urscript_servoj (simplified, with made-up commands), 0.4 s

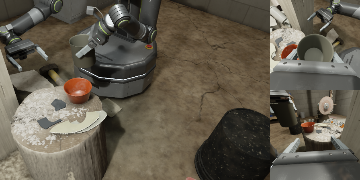R joints 20 6 61 89 -77 82, 545 -56 380, 17 97 -17, 99 -17 0, 110. L joints 1 1 127 -143 98 -41, 428 113 469, 38 -59 -72, -84 -54 0, 94. Torso joints 304. Camera 1027 672 989, -67 -32 -67, -52 85 11
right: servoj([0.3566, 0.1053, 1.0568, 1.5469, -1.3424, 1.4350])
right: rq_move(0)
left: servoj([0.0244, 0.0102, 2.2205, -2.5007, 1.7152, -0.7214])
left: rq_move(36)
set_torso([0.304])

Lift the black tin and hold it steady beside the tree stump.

right: servoj([0.3560, 0.1054, 1.0580, 1.5472, -1.3428, 1.4353])
left: servoj([0.2356, -0.0729, 1.9493, -2.5392, 1.7103, -0.8375])
left: rq_move(50)
